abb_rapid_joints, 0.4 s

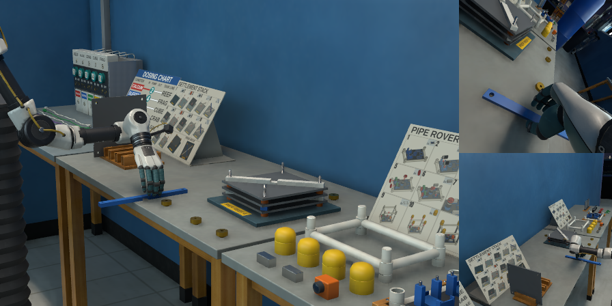R joints 17 15 72 -23 -93 96, 428 -456 27, 0 0 -100, -19 -98 0, 31, tips 15 24 124, 22 69 125, 4 70 125, -13 70 122, -27 72 109. Torso joints 403. Base. Camera -667 -2233 615, 60 77 -22, 79 -62 0
MoveAbsJ [17.4,14.9,72.0,-22.9,-93.2,95.6], vmax, fine, tool0;
g_MoveTo 30.7;
Set_thumb [15.1,24.0,124.2];
Set_index [21.5,69.5,125.3];
Set_middle [4.0,69.9,125.2];
Set_ring [-12.6,70.0,121.5];
Set_little [-27.5,72.2,108.9];
Set_torso [403.5];
Set_base [0.0,0.0,0.0];

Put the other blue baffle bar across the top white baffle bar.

MoveAbsJ [14.9,17.6,77.8,-20.2,-96.3,94.3], vmax, fine, tool0;
g_MoveTo 35.7;
Set_thumb [15.1,21.0,124.2];
Set_index [20.5,72.5,125.3];
Set_middle [4.0,71.9,125.2];
Set_ring [-12.6,73.0,121.6];
Set_little [-27.5,75.2,108.9];
